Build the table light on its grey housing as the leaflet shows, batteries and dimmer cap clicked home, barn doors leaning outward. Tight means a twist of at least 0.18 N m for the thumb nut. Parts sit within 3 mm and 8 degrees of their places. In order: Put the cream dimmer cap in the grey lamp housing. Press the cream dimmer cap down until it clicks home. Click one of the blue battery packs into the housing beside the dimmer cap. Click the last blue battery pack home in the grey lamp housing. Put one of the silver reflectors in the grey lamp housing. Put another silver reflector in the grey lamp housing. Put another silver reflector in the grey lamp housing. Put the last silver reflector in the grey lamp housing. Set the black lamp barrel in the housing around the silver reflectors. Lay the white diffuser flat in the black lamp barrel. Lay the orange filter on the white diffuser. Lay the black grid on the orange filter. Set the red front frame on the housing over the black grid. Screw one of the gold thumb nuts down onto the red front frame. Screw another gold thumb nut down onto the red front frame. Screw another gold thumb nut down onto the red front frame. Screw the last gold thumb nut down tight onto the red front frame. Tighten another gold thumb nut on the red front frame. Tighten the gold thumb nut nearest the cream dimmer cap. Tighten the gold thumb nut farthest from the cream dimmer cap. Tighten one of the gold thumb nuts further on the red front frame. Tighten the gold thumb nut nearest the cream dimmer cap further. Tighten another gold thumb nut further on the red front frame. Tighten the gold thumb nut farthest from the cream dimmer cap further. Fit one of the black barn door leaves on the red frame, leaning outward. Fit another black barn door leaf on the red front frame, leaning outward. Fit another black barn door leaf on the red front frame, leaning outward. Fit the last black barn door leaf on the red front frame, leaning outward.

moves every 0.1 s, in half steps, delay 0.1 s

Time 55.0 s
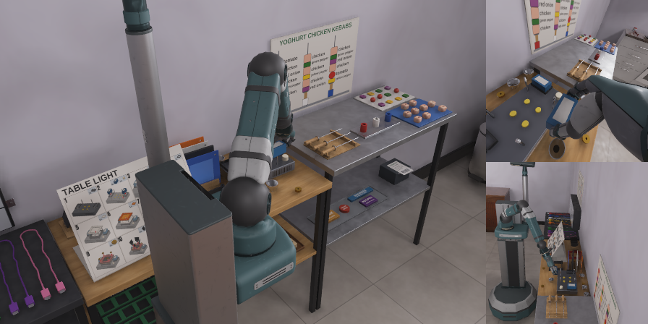C532 R520714616462589524572513568063t515507624i521586625m504586625e509603519

R417416512500486500500
R398444510500482500500
R382470507500480500500
R374490501500478500500
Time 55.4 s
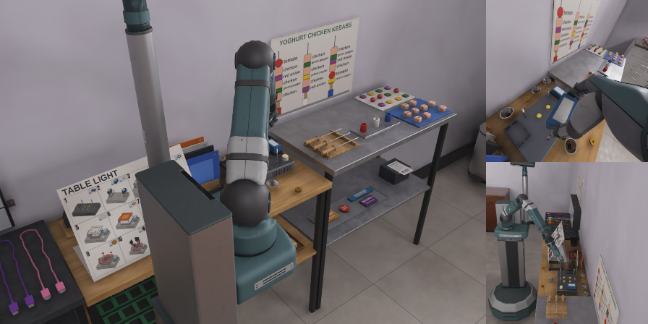C532 R503696618459589520565513575063t515507624i521586625m504586625e501595513

R369496497500478500500
R367498492499478502500
R367498487499478502500
R369498479500478500500
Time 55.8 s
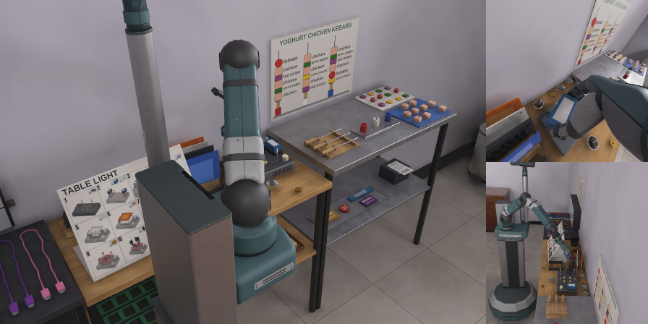C532 R477695617457589513552513585063t515507624i521586625m504586625e491594513

R371498474500478500500
R372498467500478500500
R374498464500478500500
R377498461500478500500
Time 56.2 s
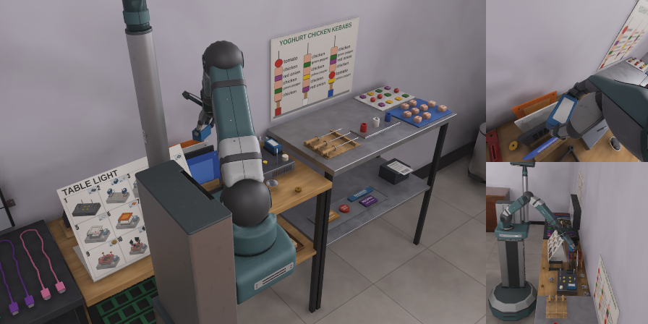C532 R447695611455589504535513593063t515507624i521586625m504586625e479594511

R390498462500480500500
R418498469500486500500
R446498479499492502500
R474496490
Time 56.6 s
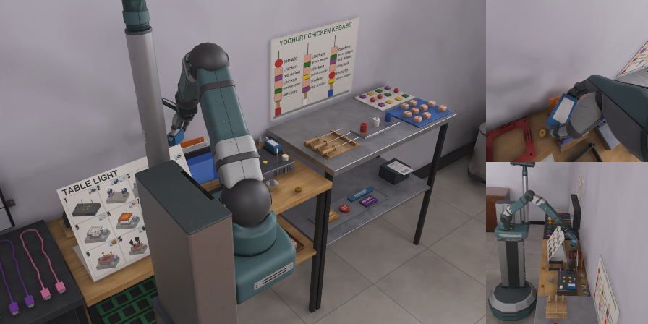C532 R427695604455589498523513596063t515507624i521586625m504586625e472594509

R491498496502498501500
R498498499
R498498499500500500500
hold
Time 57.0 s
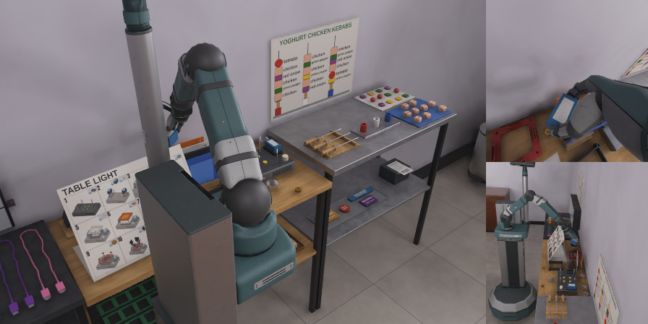C532 R425695603455589498522513597063t515507624i521586625m504586625e472594509

hold
B501500499
B507500493
B519500481
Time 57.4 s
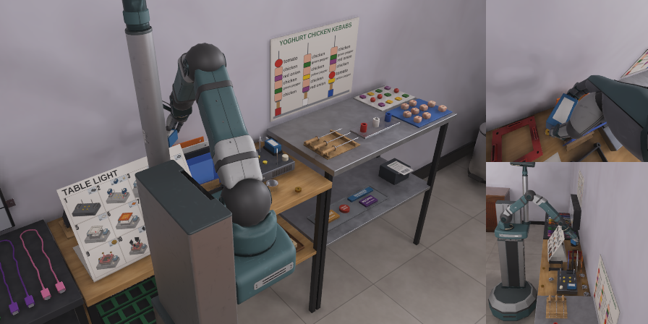C532 R425695603455589498523513597063t515507624i521586625m504586625e473594509

R506500501 B533499466
R509500504 B546498452
R507498503 B555497443
B561497438
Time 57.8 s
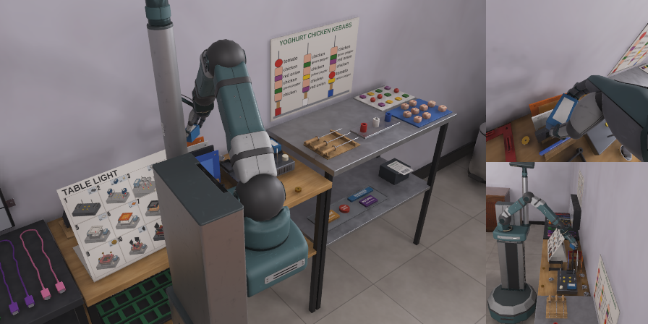C532 R456695617455589503533513594063t515507624i521586625m504586625e496594519

R501498498 B564496435
B563496436
R502498498 B559497440
B553497448
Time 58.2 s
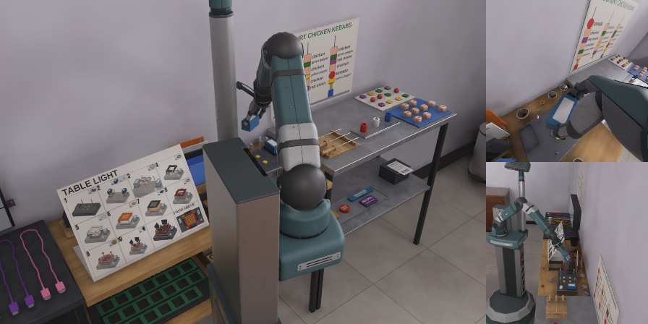C532 R506695631456589511548513587063t515507624i521586625m504586625e524594527

B543498457
B531499470
R494498498 B517499484
R492496498 B507499496
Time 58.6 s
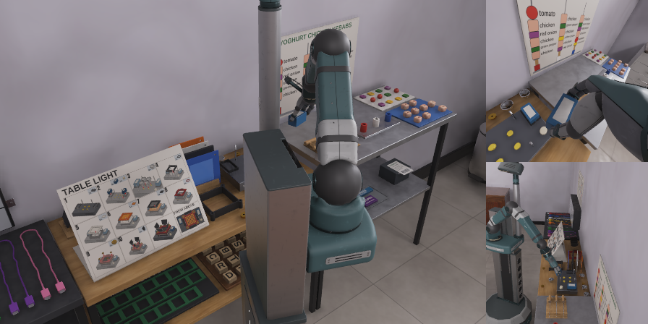C532 R546695636458589516559514580063t515507624i521586625m504586625e551594530

B506499506
B513500514
R506500500 B521500522
R504500500 B529500530
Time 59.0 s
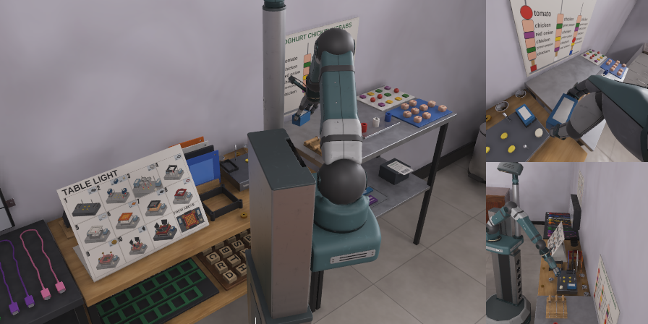C532 R547695637458589516558513580063t515507624i521586625m504586625e554594531

B536501537
B543501545
R500500500 B549502549
B555502554
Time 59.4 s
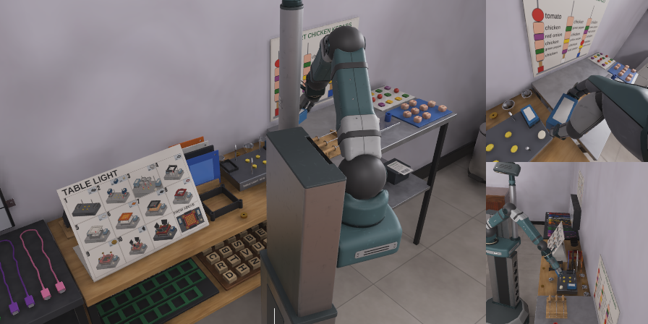C532 R544695640456589512550513586063t515507624i521586625m504586625e562594536

B559503559
Rt504555482m501477495 B564504563
R498498500 B567504567
B570505569
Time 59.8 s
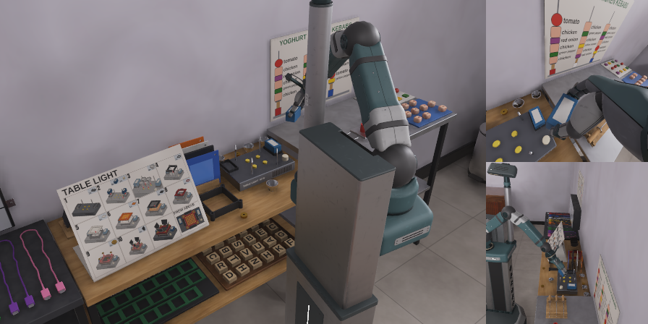C532 R539695646455589504535513593063t514507624i521586625m504586625e573594546

B572505571
B574505572
B575505571
B574506572
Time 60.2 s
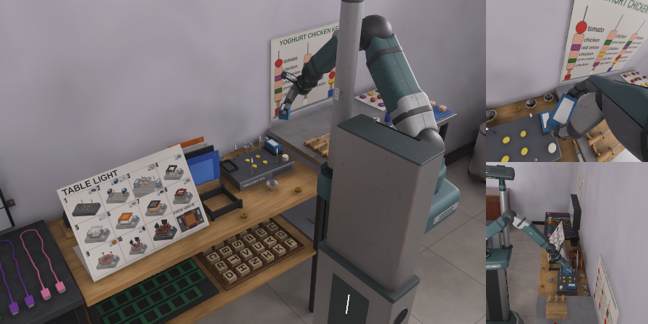C532 R531695652455589495515513598063t513507624i521585625m504586625e585594561

B573505571
B571505567
B569505564
Rt507555482 B566505563
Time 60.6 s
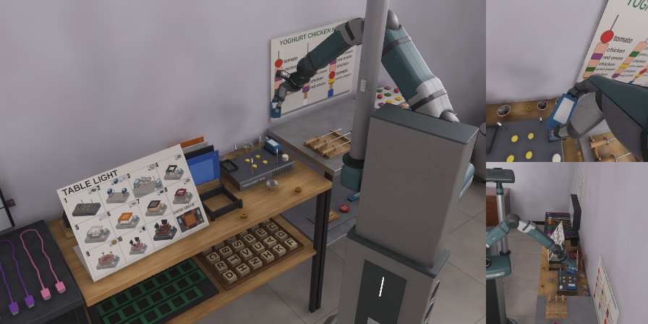C532 R522695656457589486495513599063t513507624i521585625m504586625e594594578

B562504558
B557503552
R502498499 B552503548
B546503544
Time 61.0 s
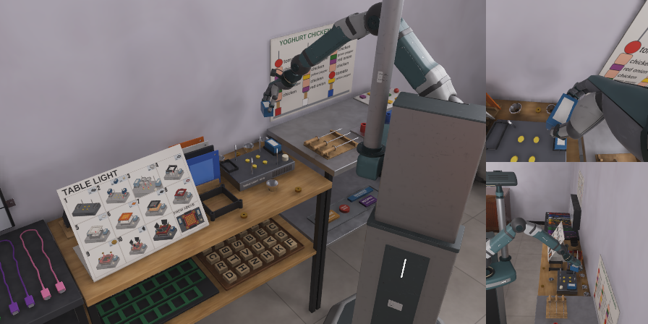C532 R514695658461589477476513596063t514507624i521586625m504586625e599594598

B540502538
R500498500 B533502529
B526501523
B518501516
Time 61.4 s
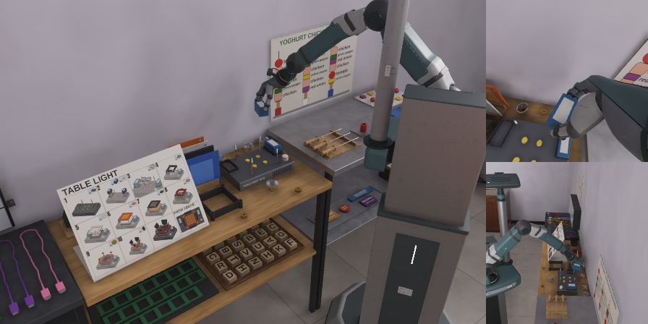C532 R508695659463589473465513593063t515507624i521586625m504586625e600594607

R502498499 B511501510
hold
hold
hold
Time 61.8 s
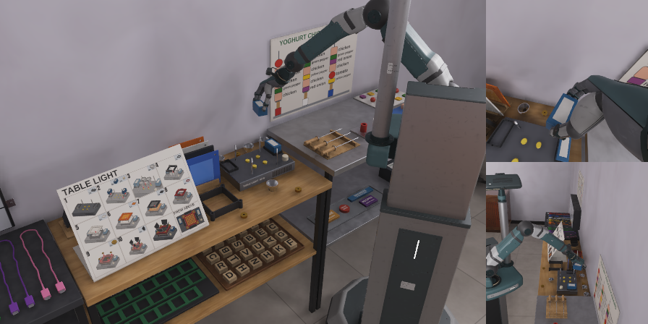C532 R508695660464589473463513592063t515507624i521586625m504586625e601594609

hold
hold
hold
hold
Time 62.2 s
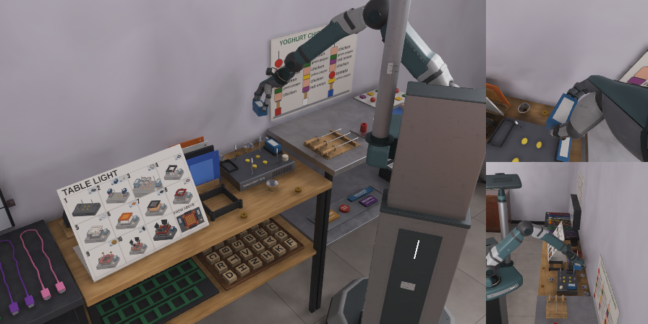C532 R508695660464589473463513592063t515507624i521586625m504586625e601594609

hold
hold
R487498489500498500500 B500500500
R470498476500494500500
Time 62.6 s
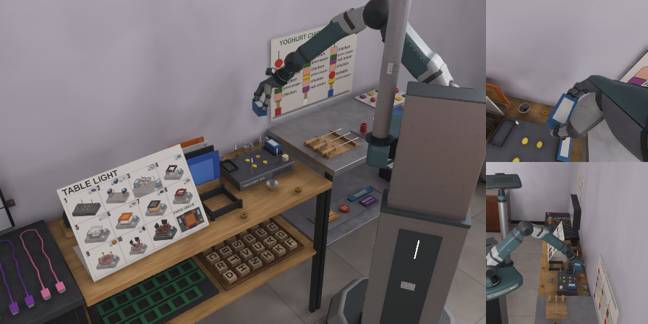C532 R508695659464589473463513592063t515507624i521586625m504586625e600594609

R445498453500488500500
R424500433500482500500
R411504420500480500500
R412512417500480500500
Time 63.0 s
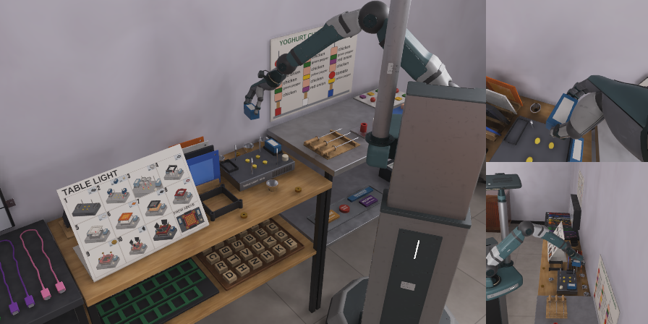C532 R495695648467589469454513588063t515507624i521586625m504586625e593599605

R426540425500484500500
R443570438500488500500
R456598452500490500500
R465612460501492502500
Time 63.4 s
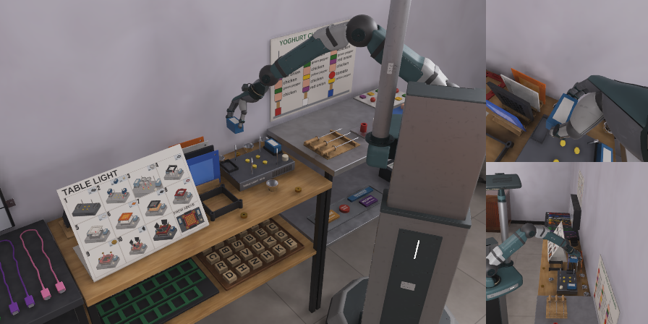C532 R482703635471590466445514583063t515507624i521586625m504586625e585608603

R476616467501494502500
R484606477
R490578487
R497546495501500502500
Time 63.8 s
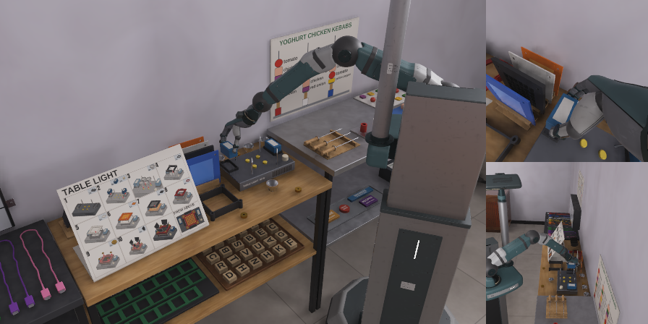C532 R475729628473590465441514580063t515507624i521586625m504586625e575627602

R502520499
R503508501500500500500
hold
hold
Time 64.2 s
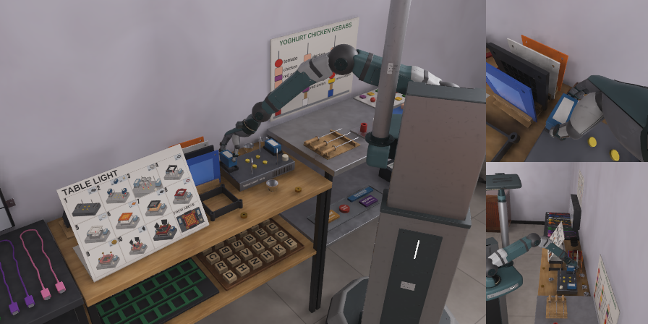C532 R475733627473590465441513580063t515507624i521586625m504586625e574629602

hold
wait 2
R502504503501502502500
R503512505499502503500
R504514502
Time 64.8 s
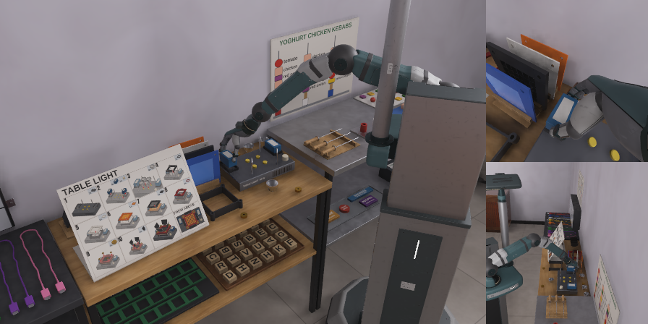C532 R475734628472589465441513580063t515507624i521586625m504586625e574629602

R501510502
R500508500
R501508502
hold
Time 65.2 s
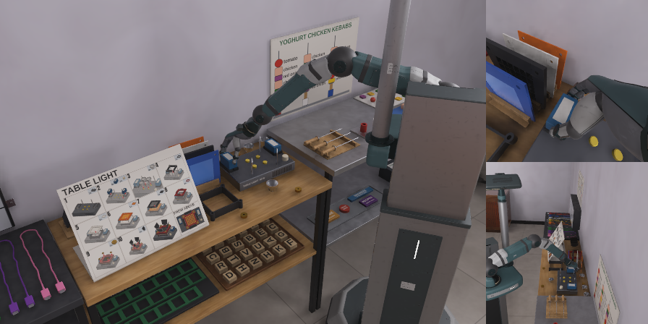C532 R475737628472589465442513580063t515507624i521586625m504586625e574631603

hold
R502498499
hold
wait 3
R501506502
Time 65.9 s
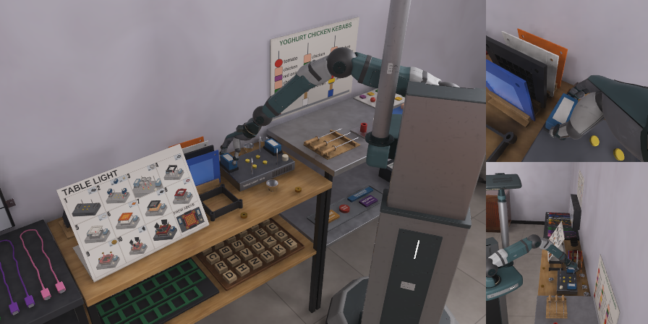C532 R475737628471589465442513580063t515507624i521586625m504586625e574631603

R501516502499500498500
R500528500
R502542499498500497500
R502548496497500495500
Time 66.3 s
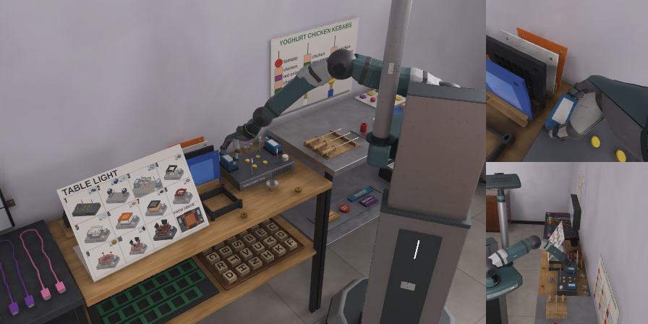C532 R475739629471589466441512580063t516505624i521583625m505584623e573633603

R503552494
R502552492495502491500t504559482m498482498
R502550492
hold
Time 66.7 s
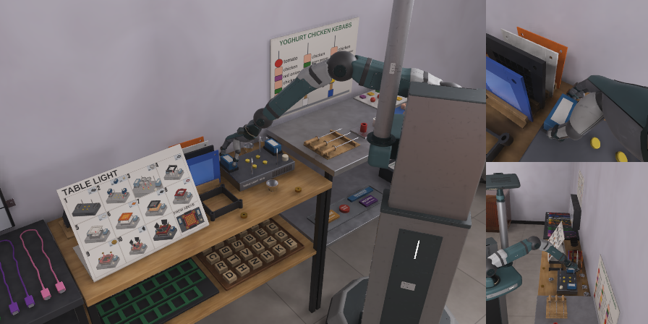C532 R475739629470589466441510580063t517503624i522582625m507582622e573635604

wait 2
R505554488492502486500
R505558485490502483500
R507560484
R507560484492502486500
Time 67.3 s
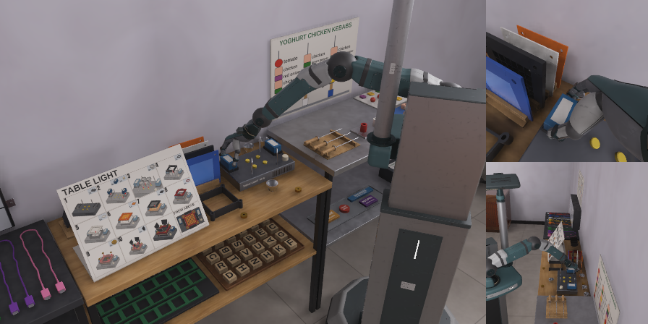C532 R475740629472590466441512580063t518503624i522582625m507582621e573635604

hold
hold
hold
R508552486491504489500
R506542487492504491500
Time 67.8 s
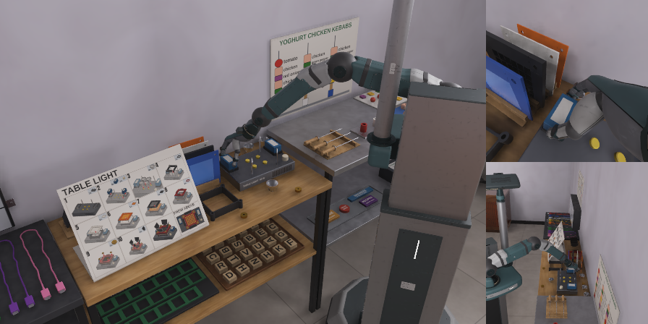C532 R475740629473590466440512579063t518503624i522582625m508582621e573636604

R505528488494504494500
R506512490496504498500
R504504491496502498500
R503500494497502499500
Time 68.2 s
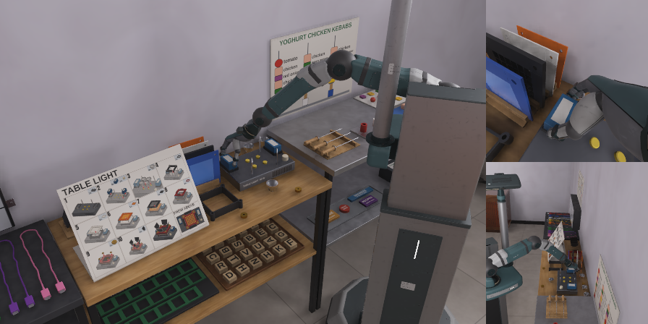C532 R475739629471590466441511580063t517504624i522583625m507583623e573633603

R503500494
hold
R501502497m500480496
hold
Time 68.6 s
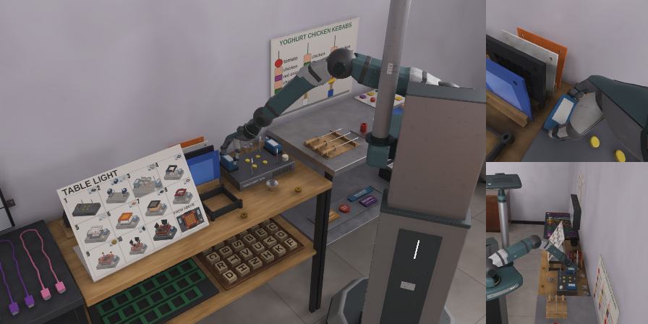C532 R475738629471589466441512580063t516505624i521583625m505583624e574632603

hold
R502488496
R502476496
R501476497
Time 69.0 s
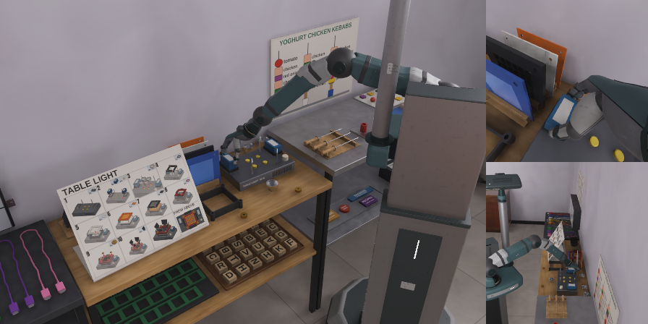C532 R475737629471589465441512580063t515505624i521584625m505584624e574632603

R501486497
hold
hold
hold
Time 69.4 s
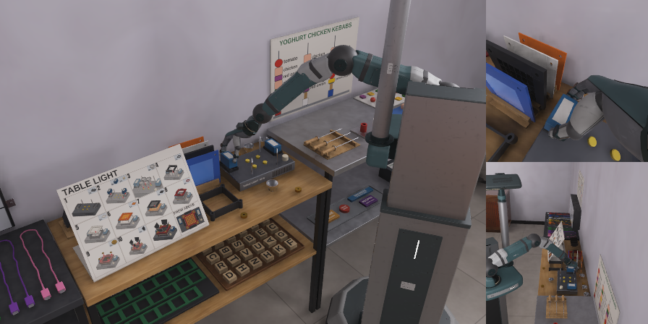C532 R475735628472589465442513580063t515505624i521583625m505584624e574629603

hold
R502474499
R500454500
R500460500
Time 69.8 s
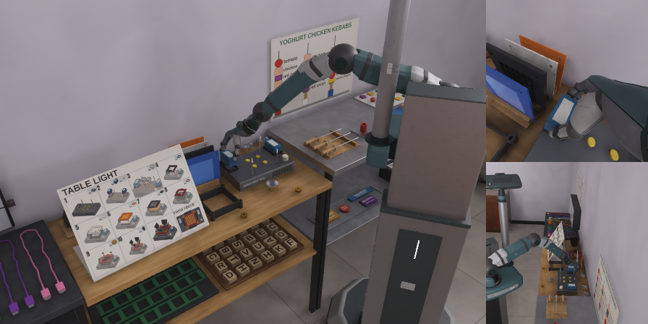C532 R475732628471589465441513580063t515505624i521583625m505584624e575628603

hold
hold
hold
R502498499 B499500499
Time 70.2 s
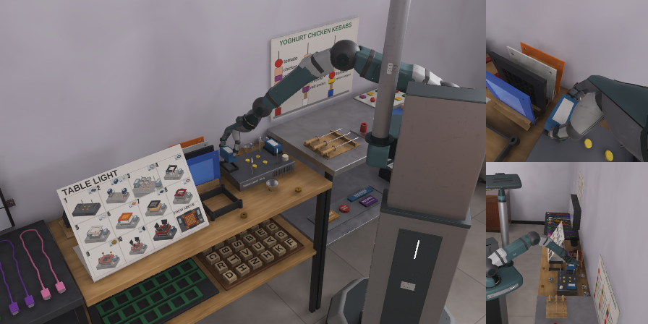C532 R475729628472589465442513580063t515505624i521583625m505584624e576625602

B490500494
Rt507558482m500479495 B475500484
B460501475
R500498496 B453501471
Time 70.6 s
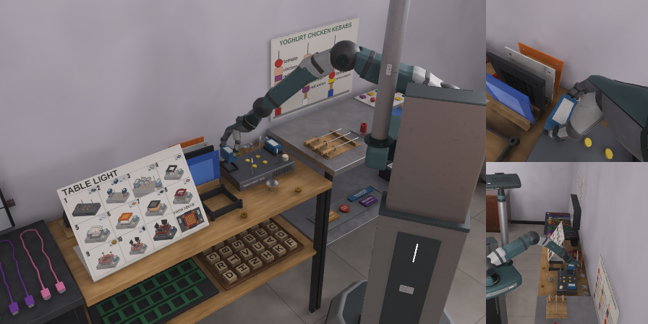C532 R475729628470589466444513582063t516505624i521583625m505583624e575625600

B456501473
B467501479
B484500489
hold
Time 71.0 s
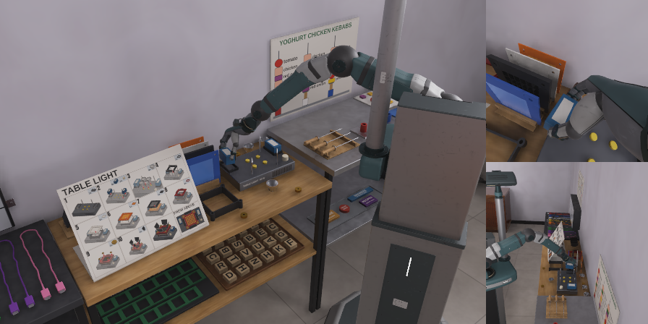C532 R474729624468589469450513586063t517505624i521583625m505583624e571625588

R501498502
hold
hold
hold
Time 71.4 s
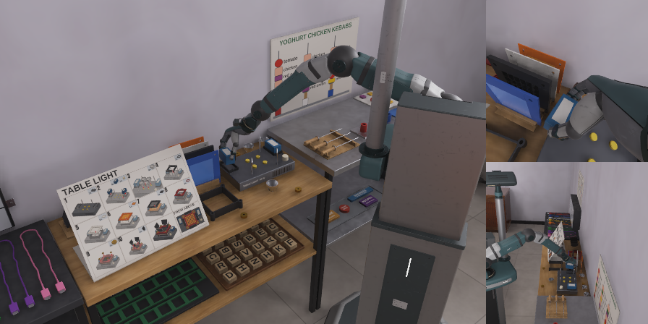C532 R474728624468589468450513586063t517505624i521583625m505583624e571625588

hold
R502494513507490492500
R503494520511482485500
R503514518508484487500t503558482
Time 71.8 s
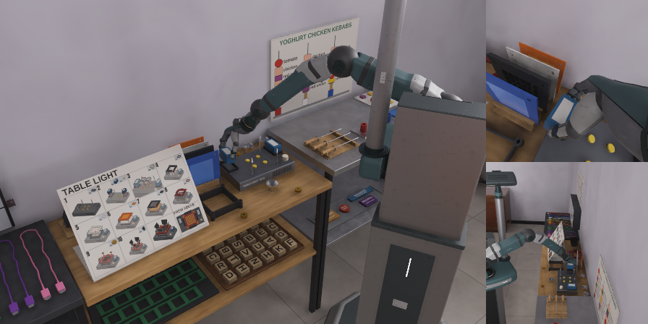C532 R475728626473591470447512584063t517505624i521583625m505583624e571625589

R503534510505490494500
R501528504
R501512502
R500502500500500500500
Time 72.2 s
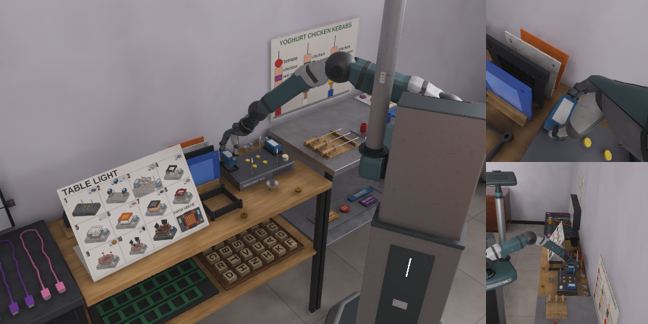C532 R475733628479593471442512581063t516505624i521583625m505583624e570630590

hold
hold
hold
R502496499
hold
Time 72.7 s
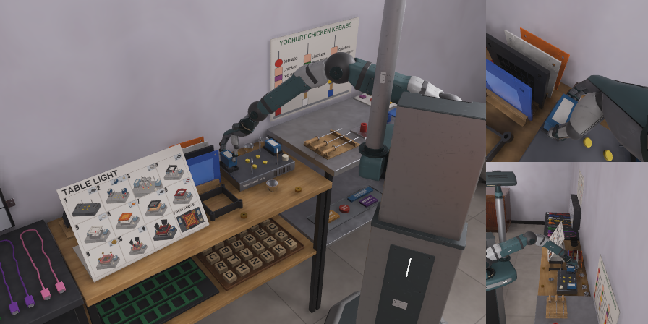C532 R475734628479593471442512581063t516505624i521583625m505583624e570631590

R500502500
R500510500503498500500
R500512500
R500506500
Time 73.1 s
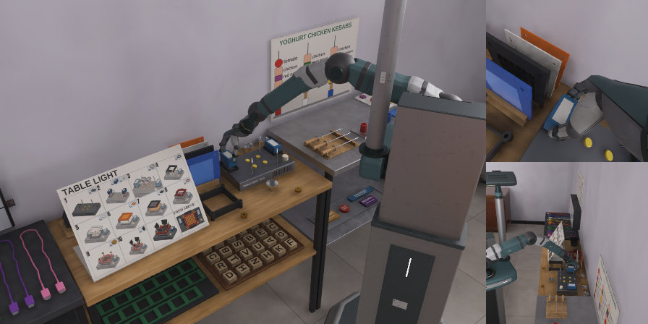C532 R475735628479594472441511580063t516505624i521583625m505583624e570632590

hold
hold
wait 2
R501498502502500503500
R501500502
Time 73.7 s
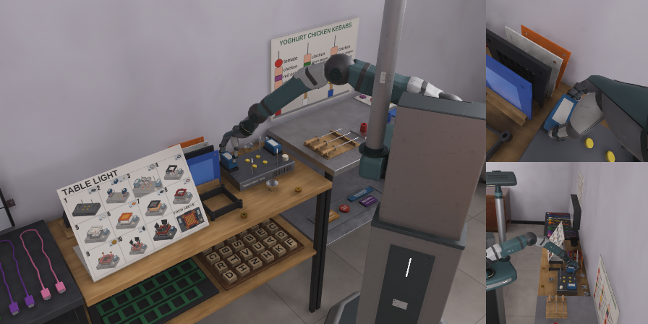C532 R475735628479594472441511580063t516505624i521583625m505583624e570632590

R500502500501500504500
R500506500
R502508499m500479494
R500508500500500500500
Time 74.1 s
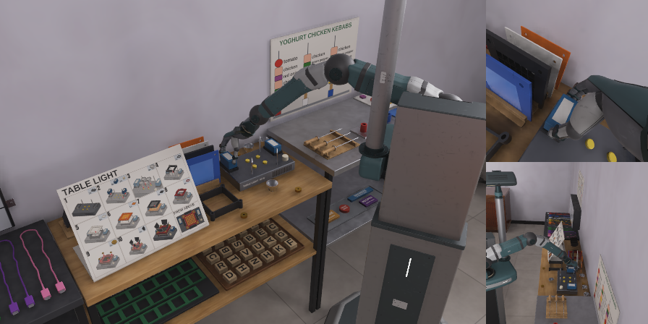C532 R475736629477593473441509580063t516505624i521583625m505583624e570632591

R500506500
hold
hold
hold
